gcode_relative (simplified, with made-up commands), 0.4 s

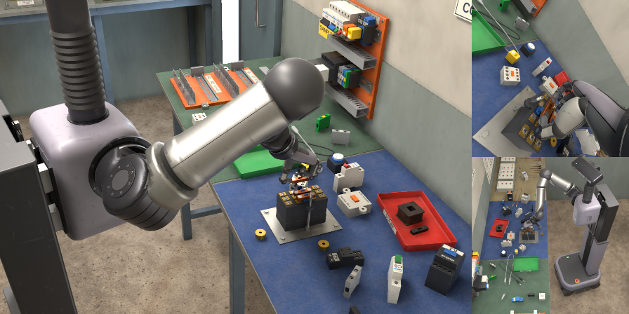R 485 -63 106, 0 0 -100, 97 -25 0, 25, tips 13 14 91, 13 66 91, 6 38 53, -8 36 47. Base. Camera -148 -757 792, 46 70 -55, 83 -55 0

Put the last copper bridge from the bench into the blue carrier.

G91 G1 X0.7 Y-0.1 Z-2.8 A-0.2 B-0.2 C0.1 S10.1
